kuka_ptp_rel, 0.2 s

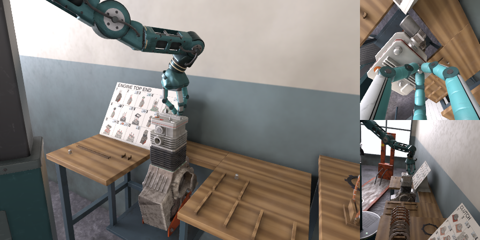R joints 88 54 33 28 -106 44, 146 -544 247, 1 -17 -99, -66 -74 12, 7, tips 0 -12 152, 10 6 152, -10 6 151. Torso joints 831. Base. Camera -575 -157 485, 83 -46 -32, -47 -88 4

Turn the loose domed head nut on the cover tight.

PTP_REL {A1 1.23, A2 -2.53, A3 4.50, A4 7.51, A5 7.73, A6 22.91}
GRIP(0.0)
